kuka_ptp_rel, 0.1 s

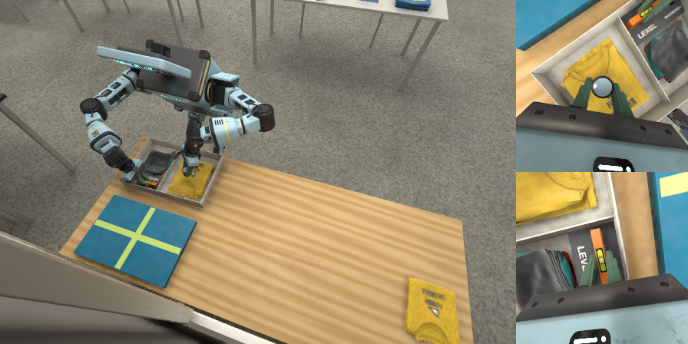R joints 126 14 -97 72 108 -66 -37, 594 23 41, -1 39 -92, 100 4 0, 15. L joints 151 60 -110 119 99 -63 13, 509 223 125, 29 -30 -91, -71 -70 0, 35. Torso joints 311. Base. Camera 1015 780 1136, -50 -19 -84, -33 94 -2

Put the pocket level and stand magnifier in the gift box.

R: PTP_REL {A1 -0.12, A2 0.05, A3 -0.02, A4 -0.01, A5 -0.06, A6 0.06, A7 -0.07}
R: GRIP(9.5)
L: GRIP(29.1)
